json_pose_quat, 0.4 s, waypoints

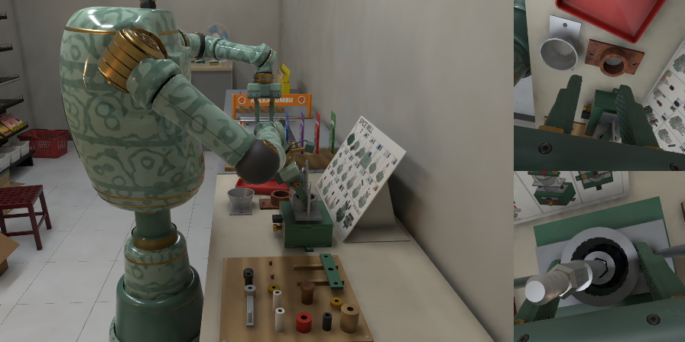R 429 -3 935, 50 0 -87, 0 -100 0, 70. L 333 325 1081, 0 -27 -96, 100 2 0, 36. Base. Camera 242 -1132 1431, 4 94 -34, 100 -4 0
{"right": {"position": [0.429, -0.003, 0.935], "rotation": [0.001, -0.966, 0.000, -0.258], "gripper": 0.070}, "left": {"position": [0.333, 0.325, 1.081], "rotation": [0.097, 0.695, 0.706, -0.098], "gripper": 0.036}, "base": [0.000, 0.000, 0.000]}

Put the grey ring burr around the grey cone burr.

{"right": {"position": [0.429, -0.003, 0.928], "rotation": [0.001, -0.966, 0.000, -0.259], "gripper": 0.059}, "left": {"position": [0.332, 0.324, 1.081]}}
